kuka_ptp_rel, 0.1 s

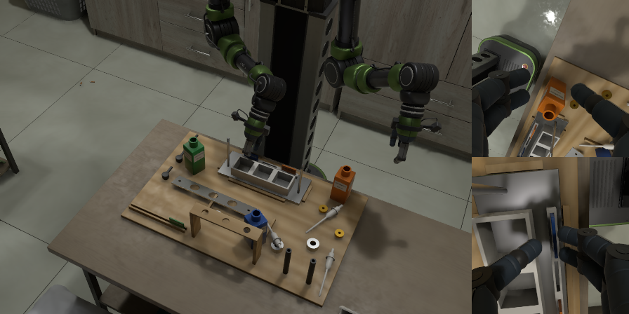R joints -54 1 96 -33 -79 -129, 372 70 86, -5 -12 -99, -100 -2 5, 15, tips 0 -17 146, 12 16 147, -12 15 147. L joints 52 2 126 17 -100 154, 329 503 254, -13 -5 -99, 94 31 -14, 40, tips 0 29 145, 12 -28 147, -12 -28 147. Torso joints 736. Base. Camera 1435 557 1298, -61 -31 -73, -46 89 1

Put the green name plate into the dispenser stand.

R: PTP_REL {A1 1.93, A2 0.86, A3 2.05, A4 1.57, A5 -0.77, A6 -2.24}
R: GRIP(16.0)
L: GRIP(39.9)
